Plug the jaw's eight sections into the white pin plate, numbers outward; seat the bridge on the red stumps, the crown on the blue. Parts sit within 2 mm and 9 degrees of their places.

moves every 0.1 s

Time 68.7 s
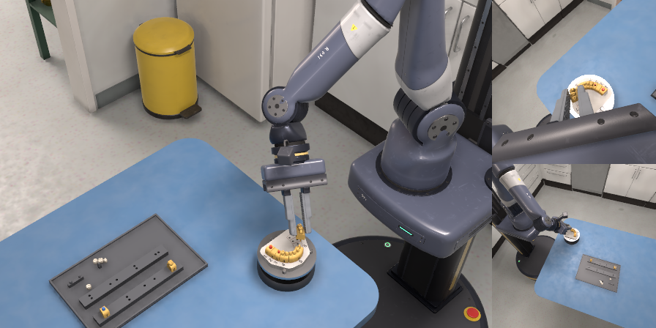C545 R524737441511573432402499483016e568628495

R499501501
hold
hold
hold
R500507501
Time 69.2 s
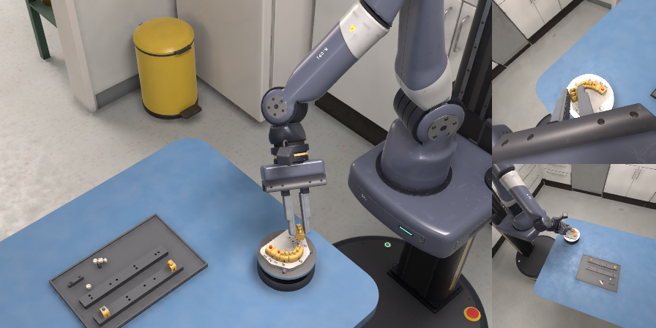C545 R524738441511573432402499483016e567628495

R501514501500499500500
R501514501
R500510501
R500505500
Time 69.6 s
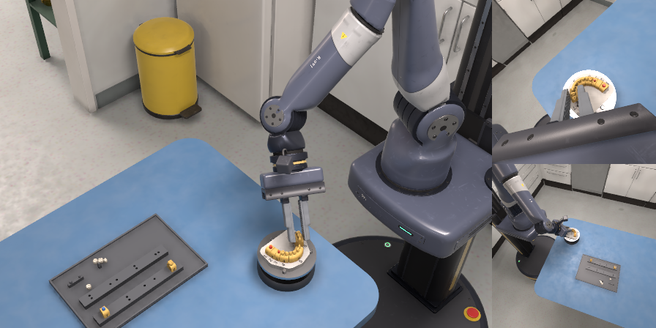C545 R524743441512573432402499482016e562630493

R501503499
R501502500
R500503500
hold
